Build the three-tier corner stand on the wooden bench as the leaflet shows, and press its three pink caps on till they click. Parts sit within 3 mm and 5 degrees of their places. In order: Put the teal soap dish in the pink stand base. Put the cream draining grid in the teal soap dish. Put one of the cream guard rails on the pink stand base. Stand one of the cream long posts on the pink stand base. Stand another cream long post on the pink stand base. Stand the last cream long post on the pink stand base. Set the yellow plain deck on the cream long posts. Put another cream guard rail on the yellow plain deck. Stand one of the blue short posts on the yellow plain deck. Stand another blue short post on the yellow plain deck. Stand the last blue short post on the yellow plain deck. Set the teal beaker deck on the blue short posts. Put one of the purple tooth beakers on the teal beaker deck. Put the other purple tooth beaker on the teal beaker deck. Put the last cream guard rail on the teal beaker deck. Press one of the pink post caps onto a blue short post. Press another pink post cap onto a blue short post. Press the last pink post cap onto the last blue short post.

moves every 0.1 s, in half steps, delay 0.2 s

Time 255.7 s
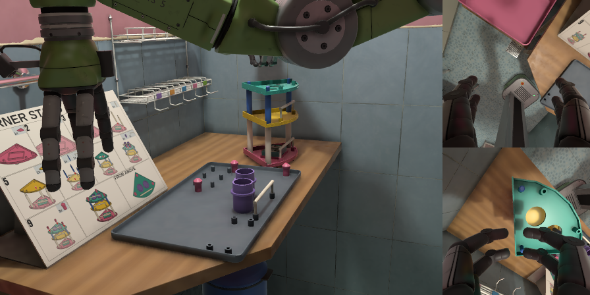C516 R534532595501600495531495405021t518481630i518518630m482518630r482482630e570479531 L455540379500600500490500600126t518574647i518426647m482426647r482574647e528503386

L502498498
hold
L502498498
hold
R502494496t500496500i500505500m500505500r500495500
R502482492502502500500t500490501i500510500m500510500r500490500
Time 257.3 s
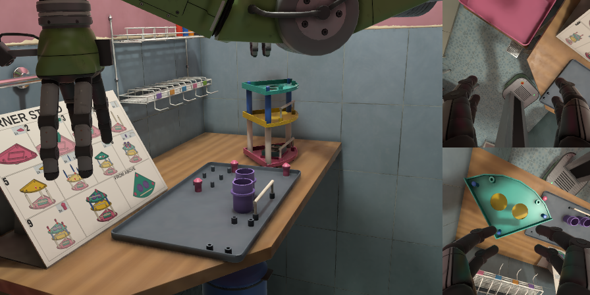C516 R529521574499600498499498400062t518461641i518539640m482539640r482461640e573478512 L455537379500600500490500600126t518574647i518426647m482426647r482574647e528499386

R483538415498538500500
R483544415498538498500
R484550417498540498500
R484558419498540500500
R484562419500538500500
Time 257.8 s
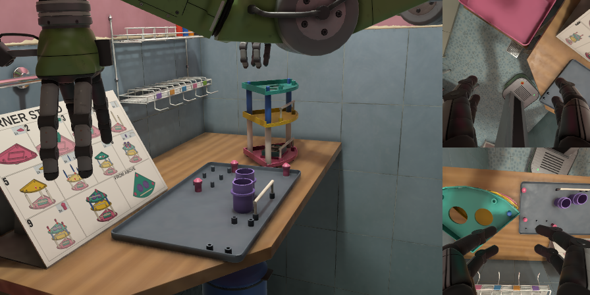C516 R524528550498600499462498407062t518461640i518539640m482539640r482461640e576483496 L455537379500600500490500600126t518574647i518426647m482426647r482574647e528499386

R484566421500538500500
R484570421500538500500
R484572421500538500500
R484572421500536500500
R486572423498538500500
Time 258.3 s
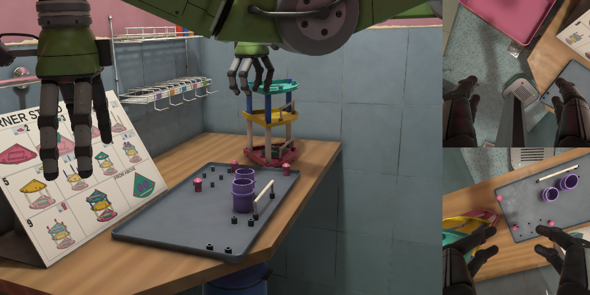C516 R519545530499600500432499426062t518461640i518539640m482539640r482461640e581491483 L455538379500600500490500600126t518574647i518426647m482426647r482574647e528499386

R486572423498538500500
R486572423500538500500
R484570425500536500500
R486566429500534502500
R489560437500530502500
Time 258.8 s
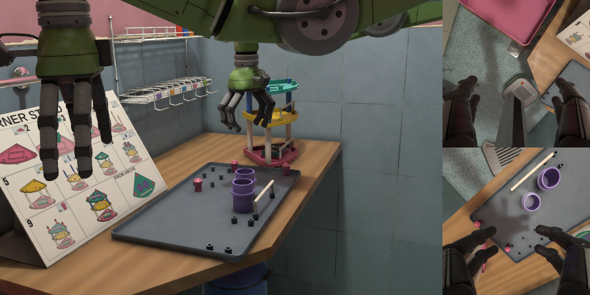C516 R515564510500600500412500453062t518461640i518539640m482539640r482461640e584498475 L455538379500600500490500600126t518574647i518426647m482426647r482574647e528499386

R493554448500526500500
R494542462500518500500
R497534480500510502500
R500524492498504502500
R502512498
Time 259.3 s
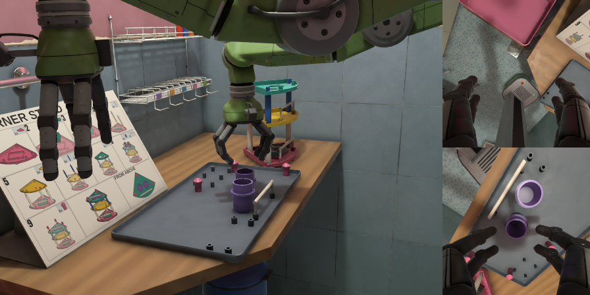C516 R512579495501600501403501477062t518461640i518539640m482539640r482461640e583502471 L455538379500600500490500600126t518574647i518426647m482426647r482574647e528499386

hold
hold
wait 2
R502498502
R504500504
hold
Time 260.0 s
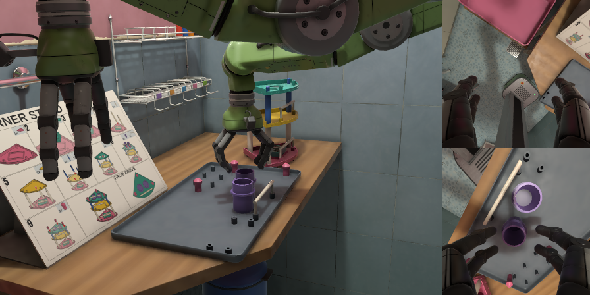C516 R511582493500600500402500479062t518461640i518539640m482539640r482461640e583503471 L455538379500600500490500600126t518574647i518426647m482426647r482574647e528499386

hold
R502498500
hold
R502500500
R504504502
R506512504
R506520504
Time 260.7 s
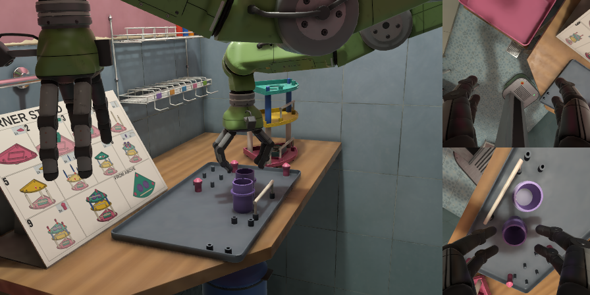C516 R511582494500600500402500479062t518461640i518539640m482539640r482461640e583503471 L455538379500600500490500600126t518574647i518426647m482426647r482574647e528499386

R504526502
R504528500
R502524500
R502520500
R502514500
